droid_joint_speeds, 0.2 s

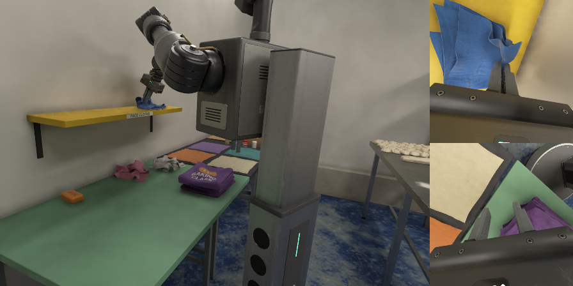R joints 97 41 -120 131 -67 -13 101, 383 -274 142, 0 0 -100, -97 26 0, 42. L joints 119 -8 -129 64 -68 16 97, 696 87 368, 42 22 -88, 79 39 48, 4. Torso joints 776. Base. Camera -507 642 467, 74 -64 -23, -64 -76 6

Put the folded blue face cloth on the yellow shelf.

[0.00, 0.00, 0.00, -0.01, 0.00, 0.00, -0.01, 0.62, -0.02, -0.01, -0.02, -0.04, 0.01, 0.01, -0.03, 1.00, 0.000, 0.000, 0.000, 0.00]
